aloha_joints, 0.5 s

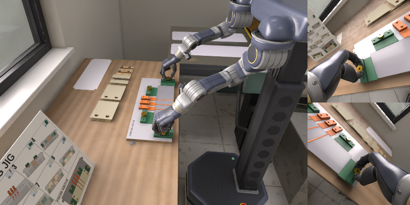R joints 85 57 -114 116 29 -55 38, 418 -228 868, 0 1 -100, 99 17 0, 16, tips 16 31 124, 24 62 125, 6 62 125, -10 43 56, -22 42 51. L joints -78 44 111 117 -19 -66 -38, 419 228 867, -1 1 -100, -98 -20 1, 16, tips 15 -32 124, 24 -61 125, 7 -64 126, -11 -43 56, -22 -42 51. Torso joints 619. Base. Camera 397 978 1578, 7 -80 -60, -100 -9 1
[-1.354, 0.770, 1.946, 2.047, -0.334, -1.148, -0.667, 0.16, 0.015, -0.032, 0.124, 0.024, -0.061, 0.125, 0.007, -0.064, 0.126, -0.011, -0.043, 0.056, -0.022, -0.042, 0.051, 1.476, 0.996, -1.988, 2.022, 0.503, -0.953, 0.658, 0.16, 0.016, 0.031, 0.124, 0.024, 0.062, 0.125, 0.006, 0.062, 0.125, -0.010, 0.043, 0.056, -0.022, 0.042, 0.051, 0.619, 0.000, 0.000, 0.000]

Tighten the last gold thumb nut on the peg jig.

[-1.159, 0.494, 1.783, 1.989, 0.061, -1.519, -1.032, 0.01, 0.015, -0.057, 0.114, 0.021, -0.049, 0.121, 0.006, -0.049, 0.119, -0.011, -0.043, 0.056, -0.022, -0.042, 0.051, 1.420, 0.727, -1.947, 2.054, 0.106, -1.377, 1.080, 0.01, 0.019, 0.057, 0.114, 0.021, 0.047, 0.120, 0.006, 0.048, 0.119, -0.011, 0.042, 0.056, -0.021, 0.041, 0.051, 0.620, 0.000, 0.000, 0.000]
